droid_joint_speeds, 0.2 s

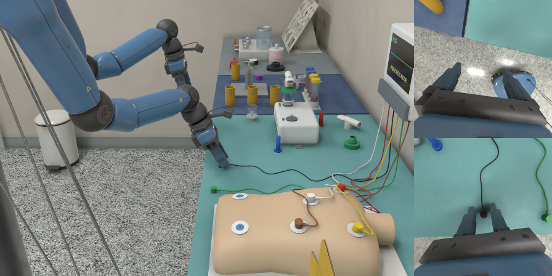R joints -37 16 68 -22 -68 -125, 537 30 18, 44 -10 -89, -22 -98 0, 34. L joints 24 9 100 6 -96 141, 504 376 124, 24 -1 -97, -27 -96 -6, 94. Torso joints 818. Base. Camera 227 -1056 633, 21 88 -43, 97 -25 -3

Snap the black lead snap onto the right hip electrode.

[0.00, 0.00, -0.06, -0.01, 0.05, 0.02, 0.64, 0.00, 0.00, 0.00, 0.00, 0.00, 0.00, 0.00, 0.000, 0.000, 0.000, 0.00]
